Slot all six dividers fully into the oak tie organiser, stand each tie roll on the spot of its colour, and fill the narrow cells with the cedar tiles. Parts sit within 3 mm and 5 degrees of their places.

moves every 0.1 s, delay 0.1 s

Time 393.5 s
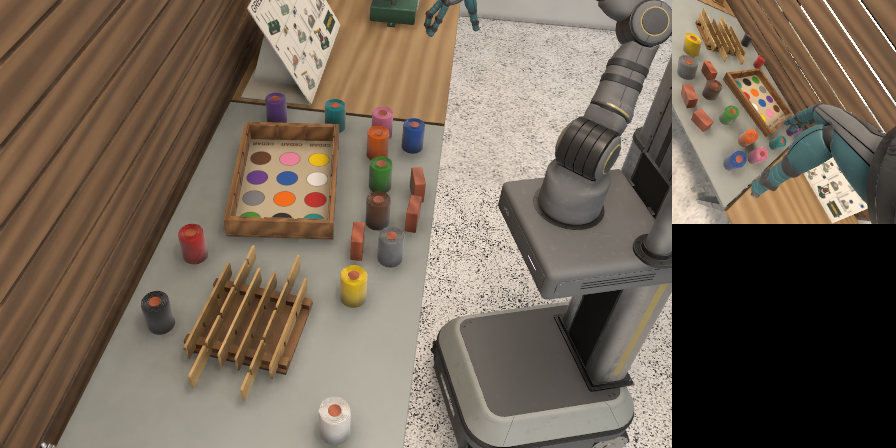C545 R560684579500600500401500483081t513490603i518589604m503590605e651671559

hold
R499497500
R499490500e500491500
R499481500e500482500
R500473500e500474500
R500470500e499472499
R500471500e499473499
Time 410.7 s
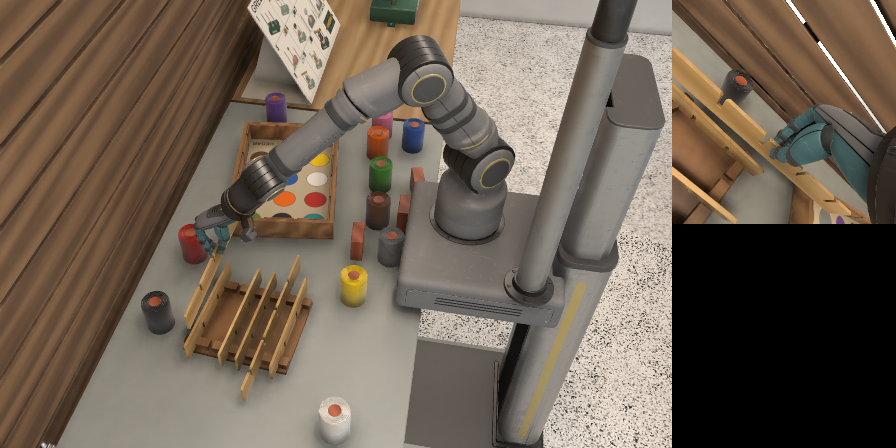C545 R440738475500600500402500521001t512531605i518545606m503545605e531647481

R481495581500495500500
R497496582500494500500
R514497581500494500500
R532498577500495500500
R543499573500495500500
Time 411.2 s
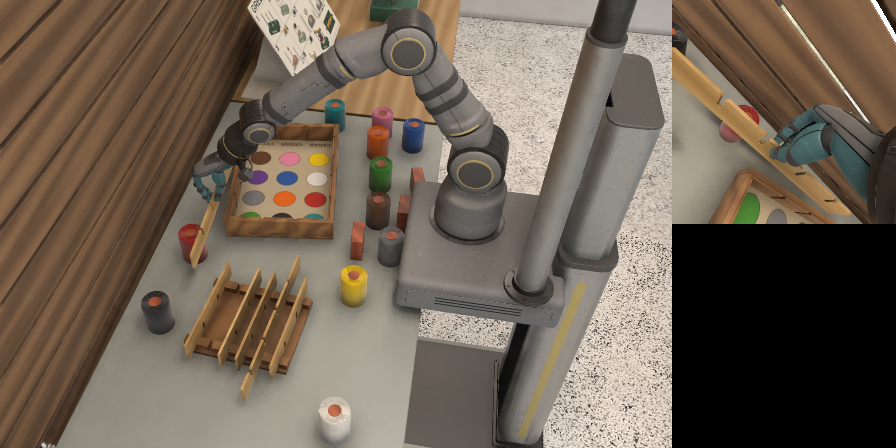C545 R439736512500600500401500512001t512531605i518545606m503545605e531646507

R548501570500496500500
R548502568500495500500
R541503563500496500500
R532504556500496500500
R521506545
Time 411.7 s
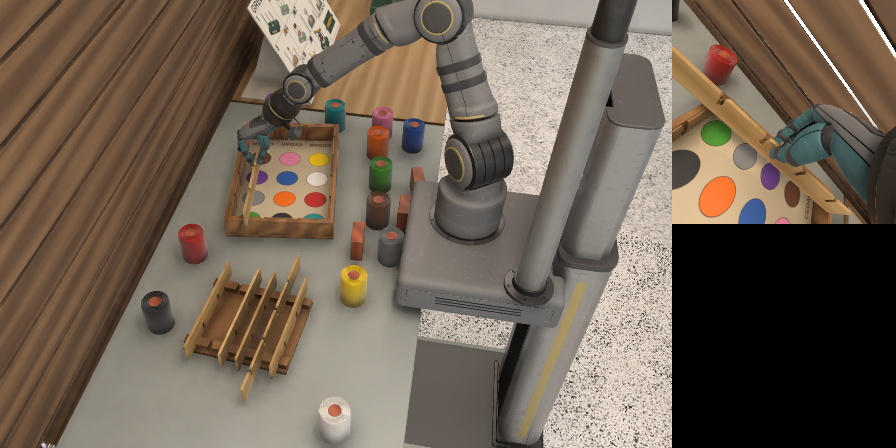C545 R458737539500600500400500506001t512531605i518545606m503545605e547646526

R512507533500498500500
R506506519
R502503509
hold
R500500501501500499500
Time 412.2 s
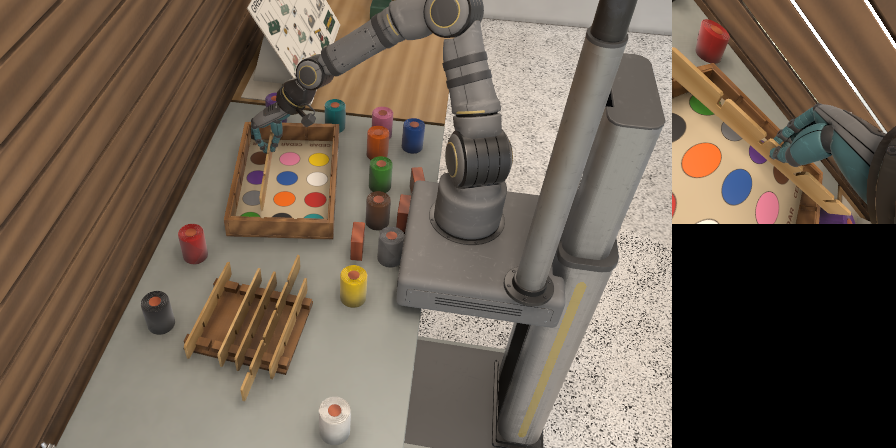C545 R461739548499600499400499504001t512531605i518545606m503545605e550649532

R500500500
hold
hold
hold
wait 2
R500500499
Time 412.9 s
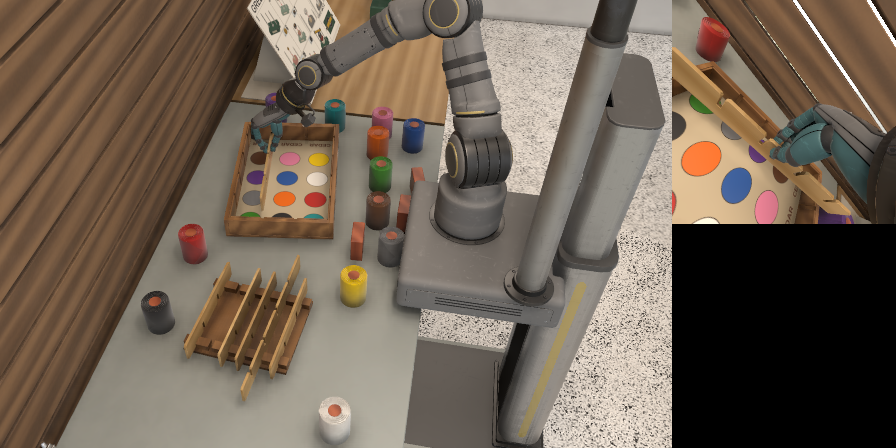C545 R461739548500600500400500504001t512531605i518545606m503545605e550649532

hold
hold
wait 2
R499502500497500501500
R499503501495500501500
R499504501494500501500
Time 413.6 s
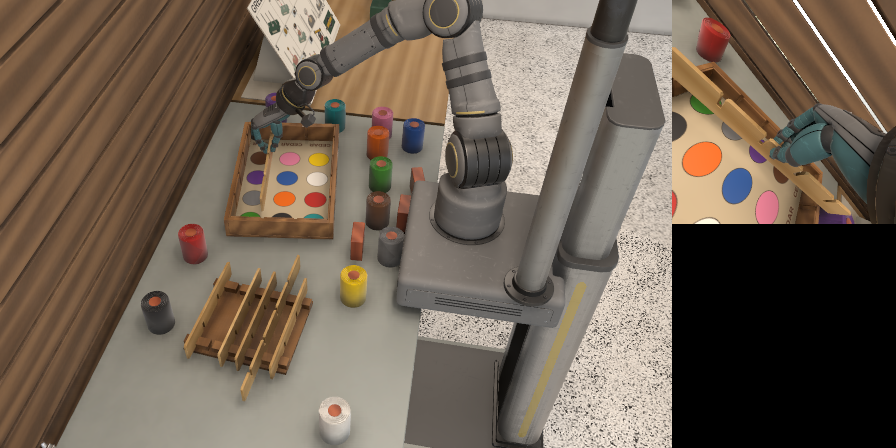C545 R461740548500600499400500504001t512531605i518545606m503545605e550650533

R500504501494500501500
R500505501
R500507501
R499508500
R499509500
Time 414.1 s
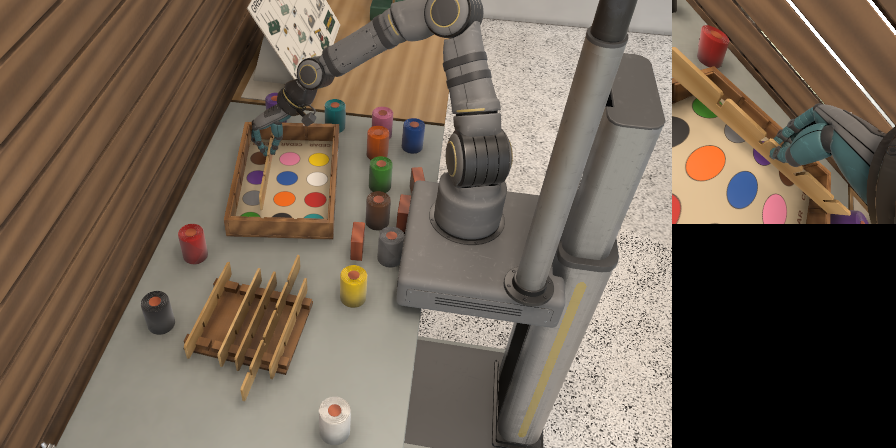C545 R461742548499600492400499504001t512531605i518545606m503545605e551653537

R500508500
R500507501
R500505501
R500503503
R500502502501500500500
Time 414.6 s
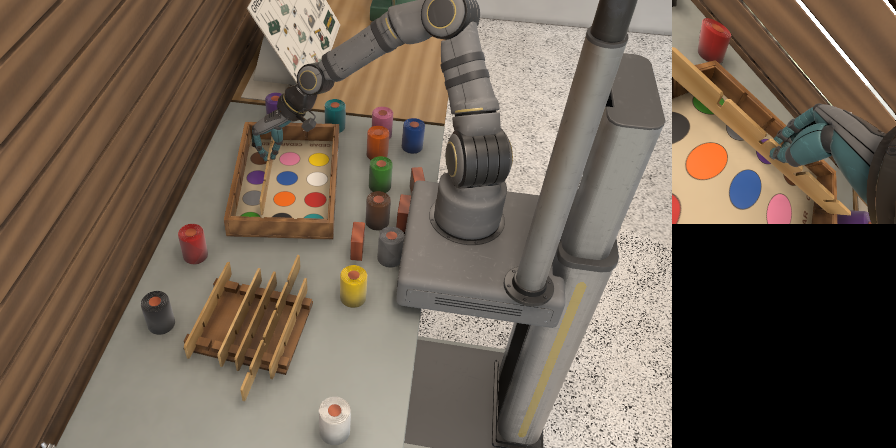C545 R461745548499600492400499504001t512531605i518545606m503545605e550654538

R500503500503500500500
R500505499504500500500
R500505499504500500500
R500505499
R500505498
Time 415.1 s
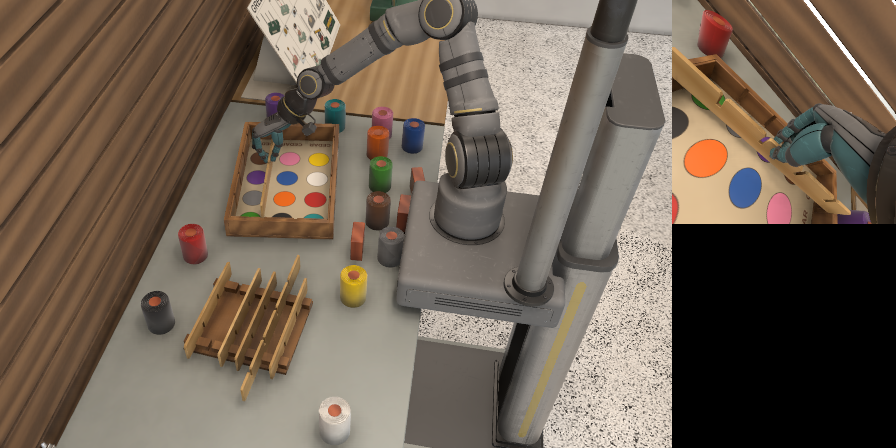C545 R461747548499600496400499504001t512531605i518545606m503545605e549653537

R500508499
R500511499
R500513499
R500514499
R500513500
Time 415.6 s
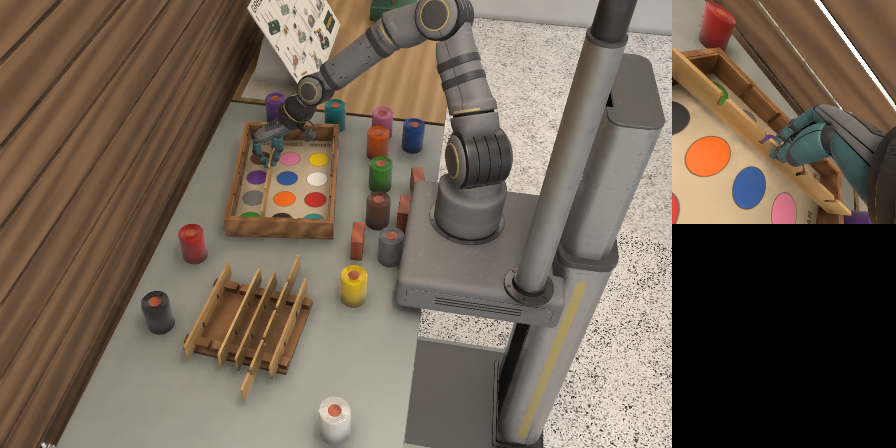C545 R461750548499600497400499504001t512531605i518545606m503545605e547655538

R500512500
R500509500
R500507500
hold
hold
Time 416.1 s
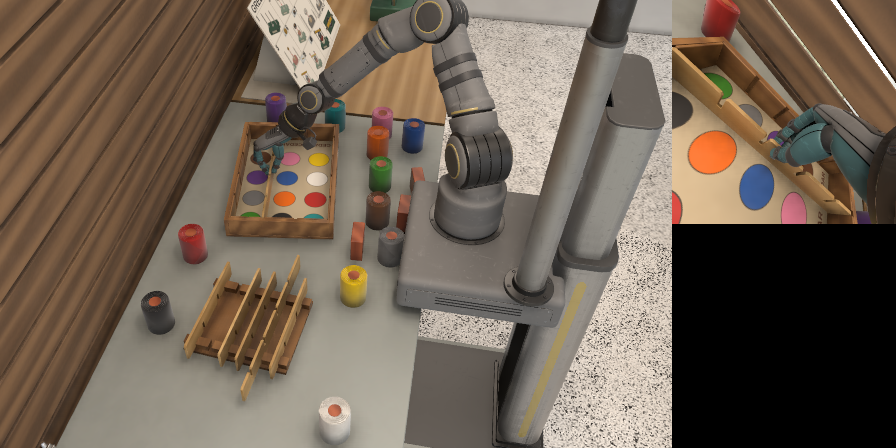C545 R461755548499600497400499504001t512531605i518545606m503545605e546657540

hold
Rt500501500i500501500m500501500
R500499500t499500500i500499500m500499500
R500491500t500499500i500501500m500501500
R500481498500498499500t500499500i500501500m500501500
R501474490501491500500t500498500i500502500m500503500
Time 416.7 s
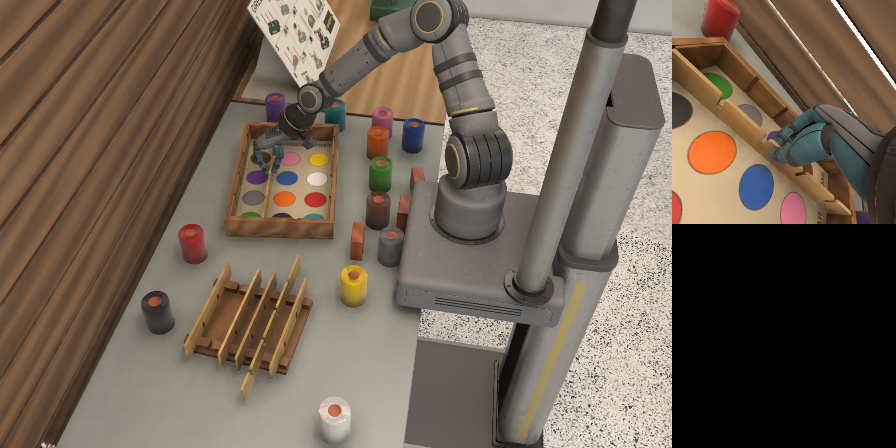C545 R461753548499600497400499504004t512530605i518546606m503546605e546656539

R502474478500483500500t500497500i500503500m500503500
R503480465500472500500i500505500m500505500e519507513
R503484455500464500500e515515519
R504488448500458500500t501499500
R504491445500455500500
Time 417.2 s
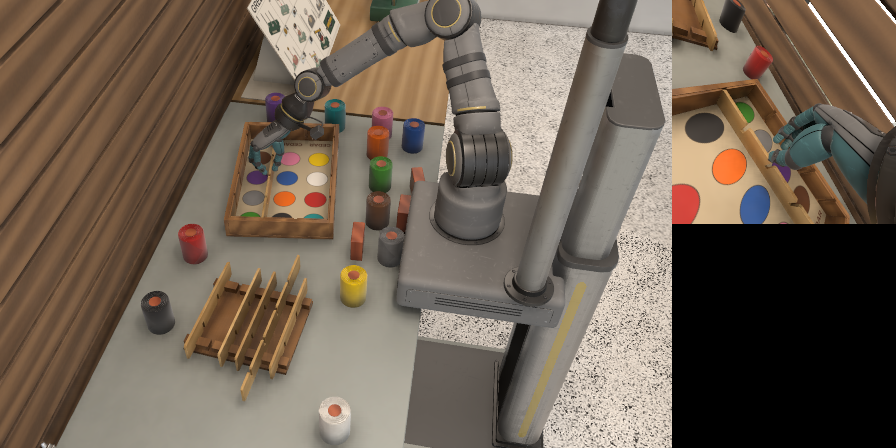C545 R462744533500600498407499463012t512527605i518551606m503551605e553658543

R505494443500454500500
R505497442500453500500i499500500
R505498442500454500500
R505499442500453500500
R505500442500454500500
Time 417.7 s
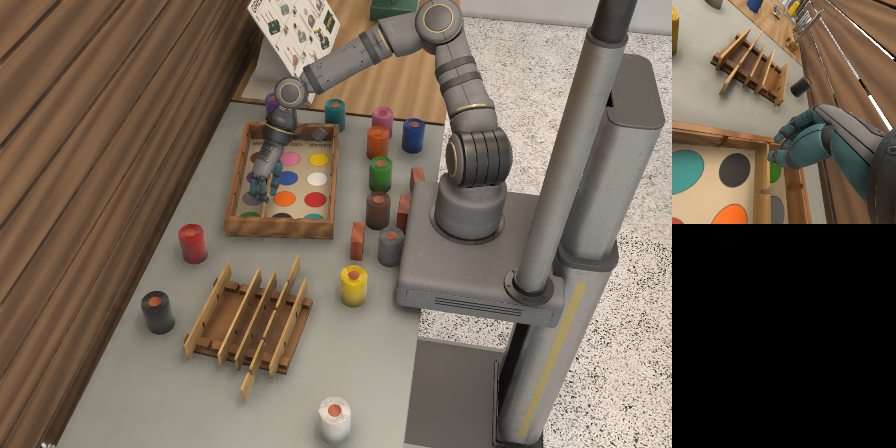C545 R464742508501600499452500412012t512527605i517552606m503552605e545668548

R505501442500454500500
R505502442500454500500
R505502442500454500500
R505503442500454500500
R505503443500454500500
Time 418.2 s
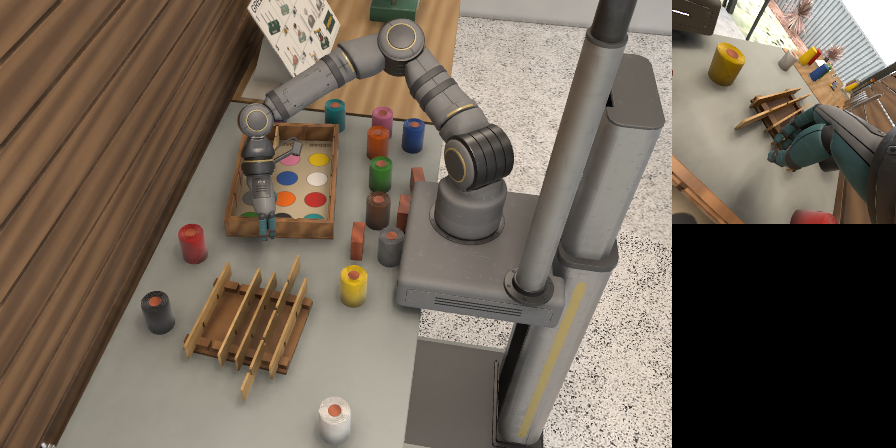C545 R466743483501600500520500402012t512527605i517552606m503552605e525676541

R505504443500454500500
R505505443500455500500
R505506443499455500500
R505507444499456500500e465522440
R505507449499460501500e472521441
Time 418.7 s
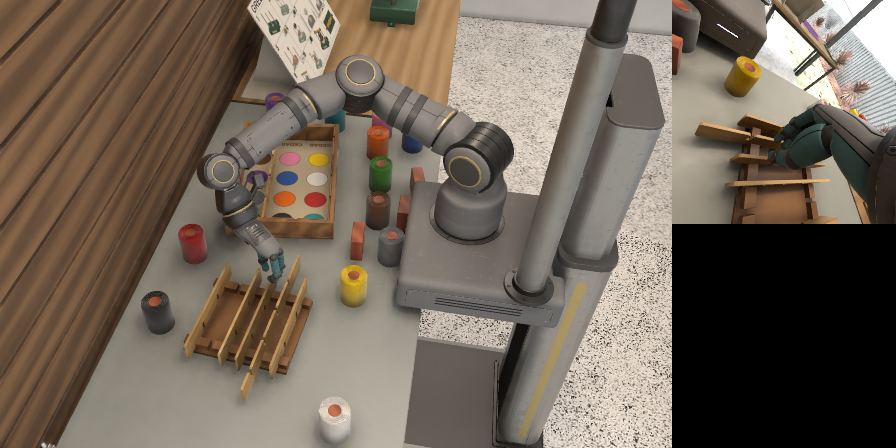C545 R467745461501600500573500432012t512527605i517552606m503552605e509683525

R505508456500465501500
R504508466500473501500
R502508476500480500500
R501506486500489500500
hold
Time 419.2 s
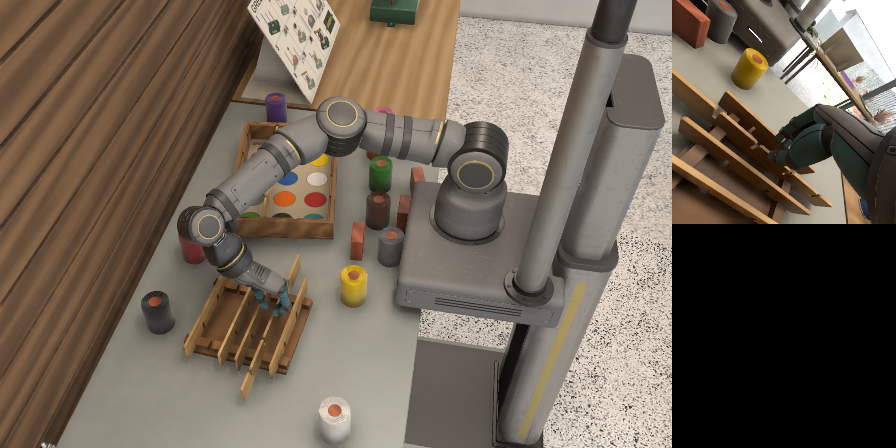C545 R469748444501600500596500471012t512527605i517552606m503552605e500690502

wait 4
R500499501
hold
hold
R500507503
R500514504
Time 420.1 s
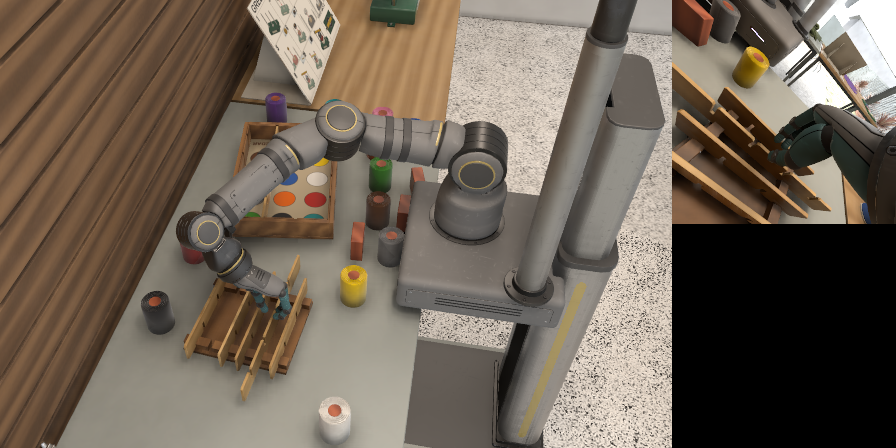C545 R469749443500600500596500473012t512527605i517552606m503552605e499691500

R500519504
R500518502
R500513501
hold
hold
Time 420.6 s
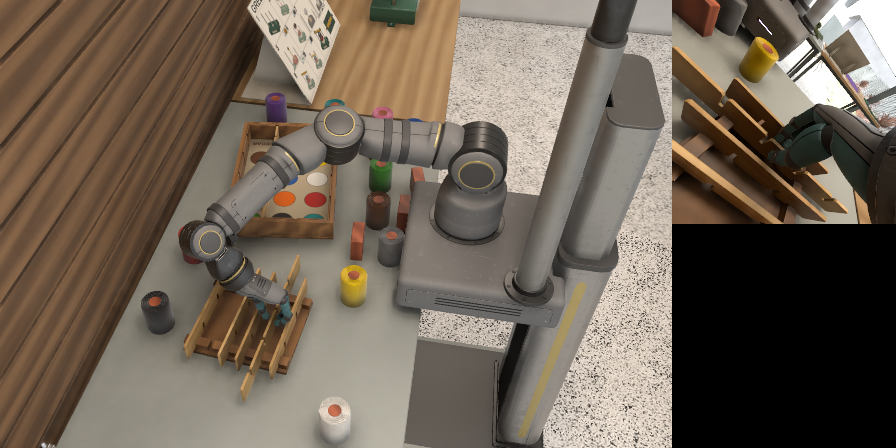C545 R469755444500600500596500473012t512527605i517552606m503552605e499693500

hold
hold
Rt501505500i500497500m500497500
Rt501506500i500494500m500494500
hold
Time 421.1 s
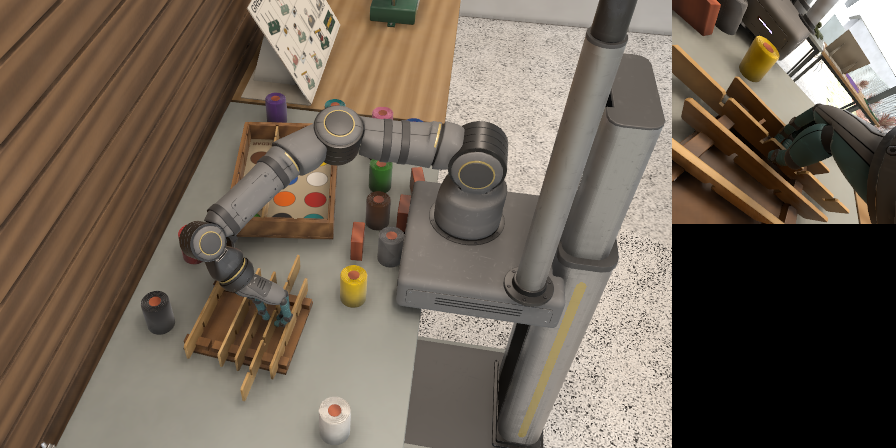C545 R469756444500600500596500473010t513528605i517550606m503551605e499694500

Rt500503499
Rt500502499
Rt500504498i500497498m501497499
Rt500506498i501498499m501496499
Rt500507497m501496498
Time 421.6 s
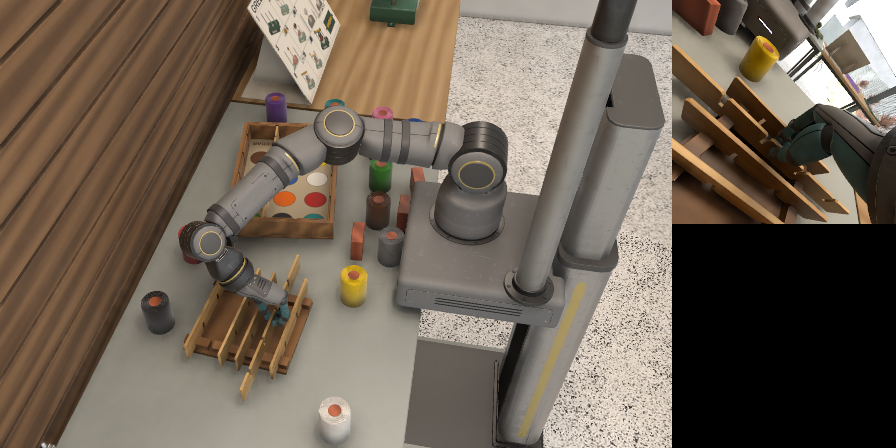C545 R469756444500600500596500473002t513531605i518546605m503546606e499694500

Rt499508498i501497499m501496498
Rt499509497m501496497
Rt499509498i499496498m500495497
hold
hold
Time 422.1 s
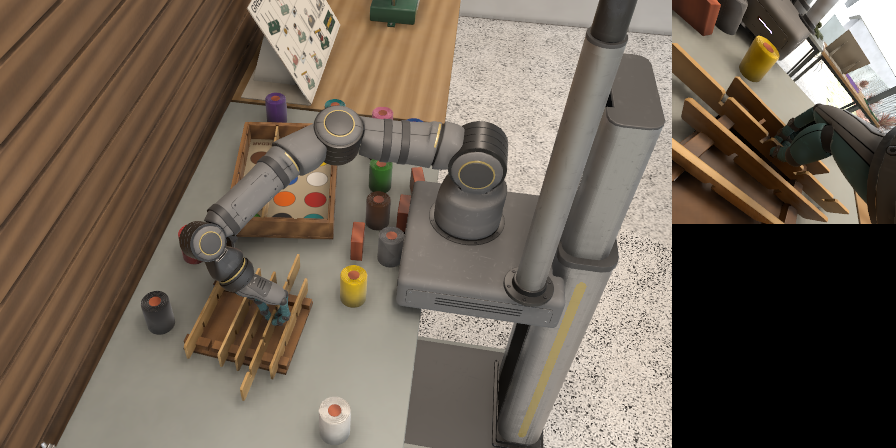C545 R469756444500600500596500473001t513532605i519546605m504546605e499694500

R500488500
R500477500
R500467501500501500500
R501467504500503500500
R501472513500510500500t498501499i500499500m499500500
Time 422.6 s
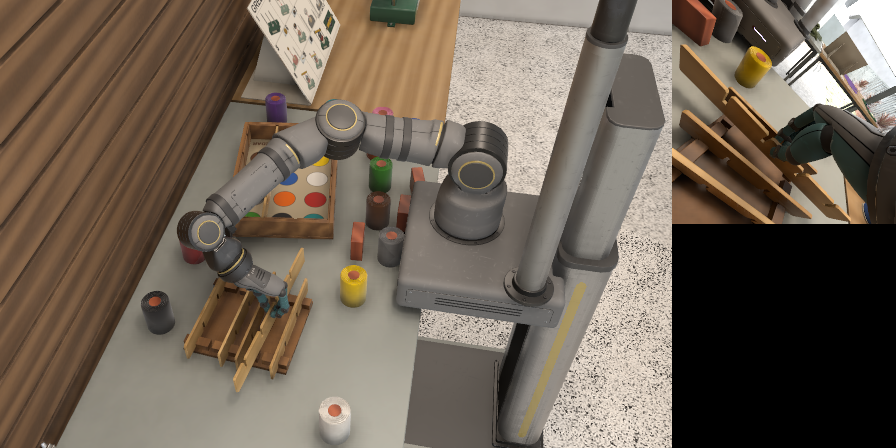C545 R469747445500600500596500472001t513533605i518546605m504546605e500689501

R502479524500519500500i499498500m499500501
R503484537500529500500t498502498i499495499e517483555
R504488547500537500500i499493499m500498501e526482566
R505490553500542500500t499505498m500497499e536481569
R505492556500545500500t500507498m501495498
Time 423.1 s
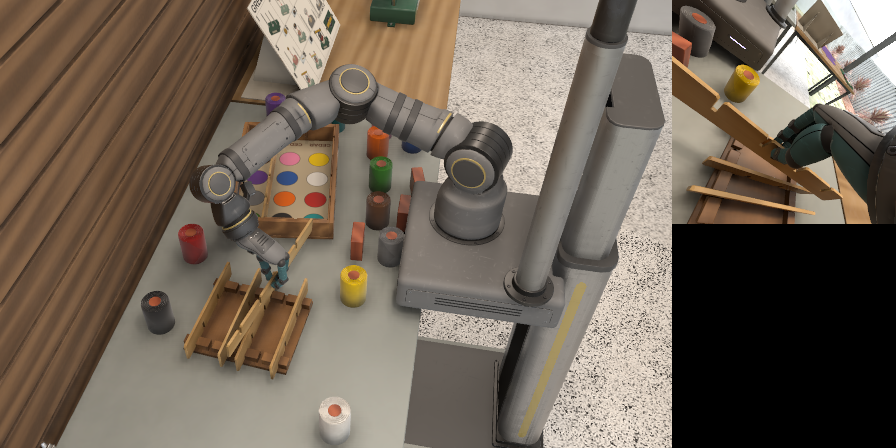C545 R470739460500600500576501435002t511531604i517544606m503547607e508681523

R505493556500546500500
R505494557499546499500
R505495557499546499500
R505496557500545499500
R504497557500545500500
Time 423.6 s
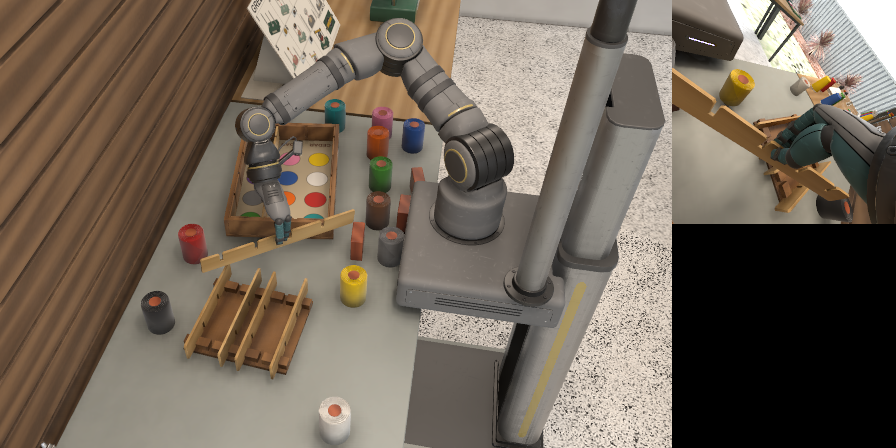C545 R473737484500600500517500401001t510531604i517544606m504546606e533671544

R504498557500545500500
R504499557500545500500
R505499557500545500500e554480501
R505499556500545500500e549480495
R505499556501546500500e544479489
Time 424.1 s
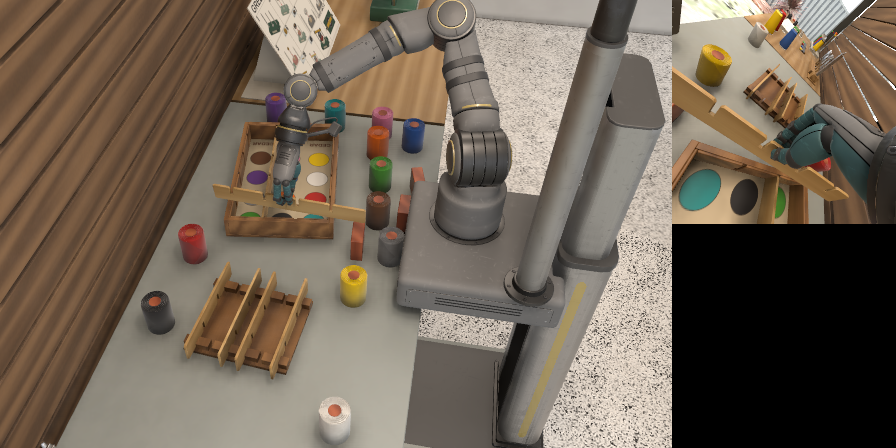C545 R475736506500600500457500410001t510531604i517544606m504546606e553664547

R505500556501546499500e536477482
R505501556500546500500e528476477
R504502556500545500500
R504503555500544500500
R504503549501539500500
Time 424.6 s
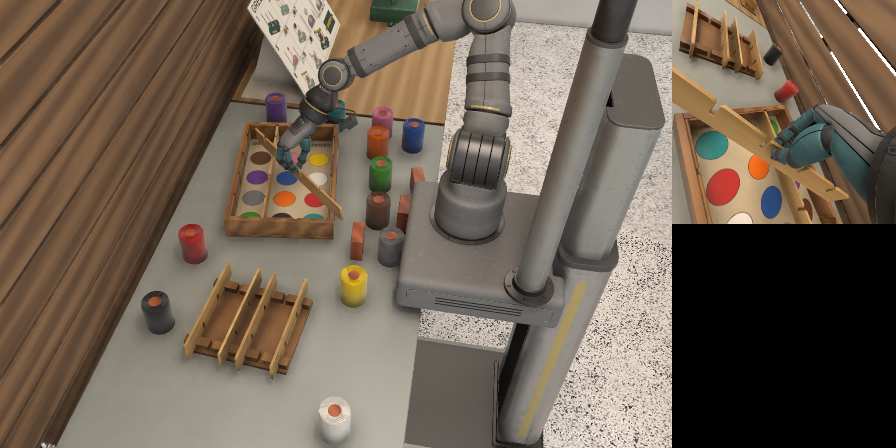C545 R477737533500600499407500464001t510531604i517544606m504546606e569652538

R504504543501534500500
R503505533501526500500
R501506524500520500500
R501505513500511500500
R500502506
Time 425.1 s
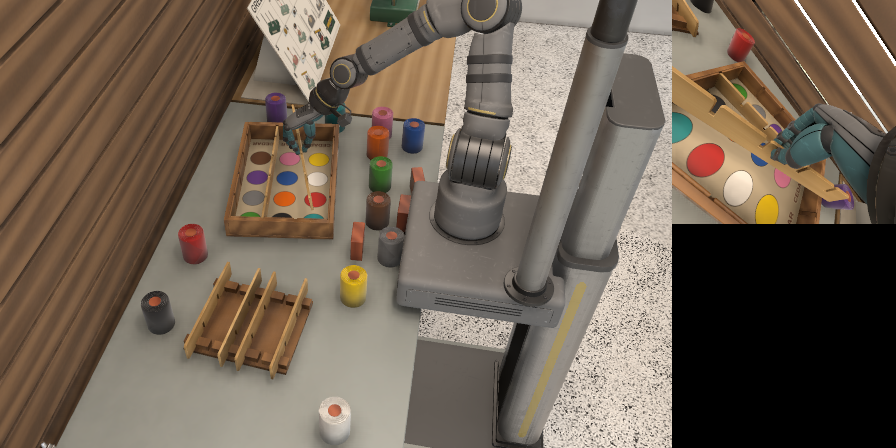C545 R479739546500600500400500501001t510531604i517544606m504546606e567647531

R500501501501501500500
hold
hold
R500501500499502502500
R500501500498504504500
